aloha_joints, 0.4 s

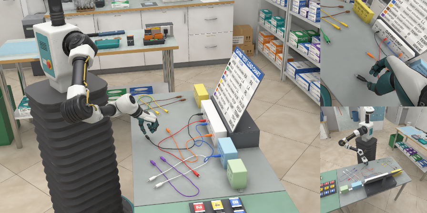R joints -57 46 133 -9 -44 66, 219 -323 56, 2 8 -100, 97 -24 0, 21, tips 15 29 125, 23 65 126, 7 65 125, -10 41 66, -22 39 59. Torso joints 451. Base. Camera -673 -1648 969, 53 72 -44, 79 -61 -6
[-0.987, 0.795, 2.317, -0.150, -0.767, 1.149, 0.22, 0.015, 0.029, 0.125, 0.023, 0.065, 0.126, 0.007, 0.065, 0.125, -0.010, 0.041, 0.066, -0.022, 0.039, 0.059, 0.451, 0.000, 0.000, 0.000]

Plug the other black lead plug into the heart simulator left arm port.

[-0.832, 0.485, 2.283, -0.034, -0.828, 0.742, 0.22, 0.015, 0.029, 0.125, 0.023, 0.065, 0.125, 0.007, 0.065, 0.125, -0.010, 0.041, 0.066, -0.021, 0.039, 0.059, 0.451, 0.000, 0.000, 0.000]
